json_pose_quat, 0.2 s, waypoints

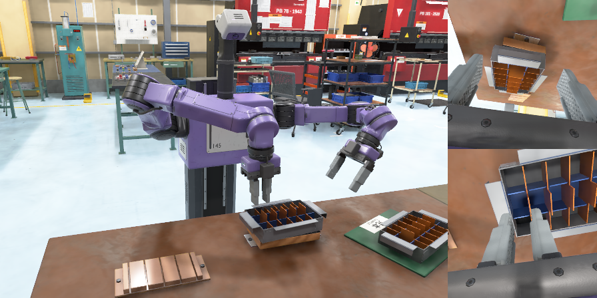R 501 -64 134, 0 5 -100, -2 100 5, 24. L 497 211 146, 2 -55 -84, 100 2 1, 94. Base. Camera 1256 -463 560, -88 34 -32, 35 94 2
{"right": {"position": [0.501, -0.064, 0.134], "rotation": [0.000, -0.009, 1.000, 0.024], "gripper": 0.024}, "left": {"position": [0.497, 0.211, 0.146], "rotation": [0.207, 0.673, 0.682, -0.196], "gripper": 0.094}, "base": [0.000, 0.000, 0.000]}

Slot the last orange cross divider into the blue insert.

{"right": {"position": [0.495, -0.136, 0.160], "rotation": [-0.003, -0.008, 0.986, 0.164], "gripper": 0.094}, "left": {"position": [0.497, 0.210, 0.146], "rotation": [0.201, 0.674, 0.684, -0.193], "gripper": 0.093}, "base": [0.000, 0.000, 0.001]}
